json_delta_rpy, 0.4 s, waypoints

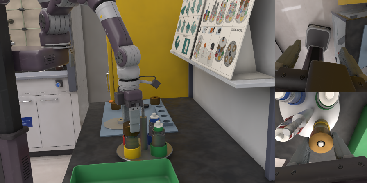R -184 -585 120, 0 0 -100, -76 -65 0, 52. L 412 4 232, 0 0 -100, 0 -100 0, 94. Base. Camera -1024 -873 442, 93 29 -23, 29 -96 -4

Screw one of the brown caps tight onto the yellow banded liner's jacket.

{"right": {"position": {"x": 1.0, "y": -0.7, "z": -2.3}, "rotation": {"roll": 0.1, "pitch": 0.1, "yaw": -49.5}, "grip": 0.45}, "left": {"position": {"x": 0.1, "y": -0.3, "z": 0.0}}}
